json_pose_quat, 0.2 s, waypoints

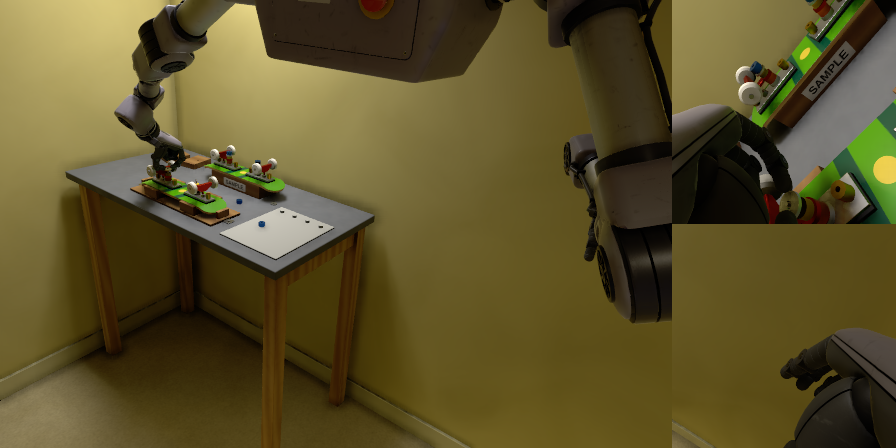R 306 -329 1006, 0 0 -100, 100 0 0, 96, tips 15 -12 123, 26 105 124, 5 106 125, -16 106 122, -40 102 103. L 232 800 868, 6 25 -97, -100 1 -5, 6, tips 15 -30 109, 22 -58 110, 5 -44 68, -12 -41 61, -27 -39 54. Base. Camera -577 -342 1348, 76 49 -43, 57 -82 8
{"right": {"position": [0.306, -0.329, 1.006], "rotation": [0.000, -0.707, -0.707, 0.000], "gripper": 0.096, "thumb": [0.015, -0.012, 0.123], "index": [0.026, 0.105, 0.124], "middle": [0.005, 0.106, 0.125], "ring": [-0.016, 0.106, 0.122], "little": [-0.040, 0.102, 0.103]}, "left": {"position": [0.232, 0.800, 0.868], "rotation": [0.110, -0.699, 0.703, 0.070], "gripper": 0.006, "thumb": [0.015, -0.030, 0.109], "index": [0.022, -0.058, 0.110], "middle": [0.005, -0.044, 0.068], "ring": [-0.012, -0.041, 0.061], "little": [-0.027, -0.039, 0.054]}, "base": [0.000, 0.000, 0.000]}

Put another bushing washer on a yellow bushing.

{"left": {"position": [0.232, 0.800, 0.864], "rotation": [0.114, -0.699, 0.702, 0.069], "gripper": 0.000, "thumb": [0.015, -0.034, 0.108], "index": [0.022, -0.054, 0.108], "little": [-0.027, -0.039, 0.053]}}
